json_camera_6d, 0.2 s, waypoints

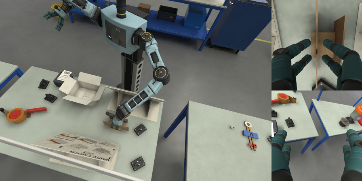R -673 -544 1112, -69 72 2, -72 -69 -5, 112, tips 19 -66 131, 19 66 131, -19 66 131, -19 -66 131. L -144 233 985, -32 49 81, 25 -78 57, 23, tips 19 19 131, 19 -19 131, -19 -19 131, -19 19 131. Base. Camera 1835, 8 -57 -81
{"right": {"position": [-0.673, -0.544, 1.112], "rotation": [0.021, 0.051, -0.998, -0.720, -0.692, -0.051], "gripper": 0.112, "thumb": [0.019, -0.066, 0.131], "index": [0.019, 0.066, 0.131], "middle": [-0.019, 0.066, 0.131], "ring": [-0.019, -0.066, 0.131]}, "left": {"position": [-0.144, 0.233, 0.985], "rotation": [-0.913, -0.388, -0.128, 0.251, -0.780, 0.573], "gripper": 0.023, "thumb": [0.019, 0.019, 0.131], "index": [0.019, -0.019, 0.131], "middle": [-0.019, -0.019, 0.131], "ring": [-0.019, 0.019, 0.131]}, "base": [0.000, 0.000, 0.000]}

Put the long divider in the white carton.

{"right": {"position": [-0.673, -0.544, 1.112], "rotation": [0.021, 0.052, -0.998, -0.720, -0.692, -0.051], "gripper": 0.112, "thumb": [0.019, -0.066, 0.131], "index": [0.019, 0.066, 0.131], "middle": [-0.019, 0.066, 0.131], "ring": [-0.019, -0.066, 0.131]}, "left": {"position": [-0.145, 0.246, 1.003], "rotation": [-0.914, -0.383, -0.131, 0.245, -0.781, 0.575], "gripper": 0.013, "thumb": [0.019, 0.014, 0.131], "index": [0.019, -0.015, 0.131], "middle": [-0.019, -0.013, 0.131], "ring": [-0.019, 0.014, 0.131]}, "base": [0.000, 0.000, 0.000]}
